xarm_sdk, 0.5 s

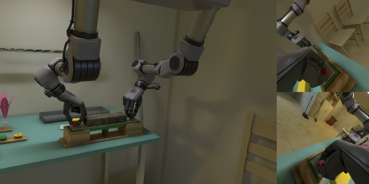R 414 -143 92, 3 8 -100, -43 90 6, 16, tips 17 31 123, 22 62 125, 5 63 125, -11 40 59, -27 38 54. L 415 141 93, 3 -7 -100, 23 97 -6, 17, tips 13 -31 124, 22 -63 125, 5 -63 126, -11 -40 59, -27 -38 54. Base. Camera -504 426 431, 82 -53 -20, -53 -84 7
right.set_servo_cartesian([414.2, -143.4, 92.3, 176.3, 3.4, -155.0])
right.set_gripper_position(144)
right.move_thumb(16.6, 31.0, 123.4)
right.move_index(21.8, 61.9, 124.6)
right.move_middle(5.0, 62.5, 124.8)
right.move_ring(-11.5, 40.2, 59.2)
right.move_little(-27.3, 38.1, 53.7)
left.set_servo_cartesian([414.5, 140.5, 92.7, -176.4, 2.6, 167.0])
left.set_gripper_position(146)
left.move_thumb(13.5, -31.3, 124.0)
left.move_index(21.8, -62.7, 125.2)
left.move_middle(5.0, -63.1, 125.5)
left.move_ring(-11.4, -40.0, 58.9)
left.move_little(-27.2, -38.1, 53.6)
base.move(0.0, 0.0, 0.0)

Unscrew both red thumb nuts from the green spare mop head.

right.set_servo_cartesian([414.6, -142.1, 93.4, 176.0, 2.8, -92.8])
right.set_gripper_position(13)
right.move_thumb(18.6, 65.9, 106.4)
right.move_index(20.8, 44.1, 117.7)
right.move_middle(5.0, 43.7, 115.7)
right.move_ring(-11.4, 41.2, 57.1)
right.move_little(-27.4, 39.6, 51.0)
left.set_servo_cartesian([414.3, 139.4, 92.5, -176.2, 3.3, 228.6])
left.set_gripper_position(13)
left.move_thumb(18.9, -58.1, 113.1)
left.move_index(20.9, -47.7, 120.2)
left.move_middle(5.0, -49.9, 119.3)
left.move_ring(-11.4, -41.0, 57.0)
left.move_little(-27.5, -40.1, 50.7)
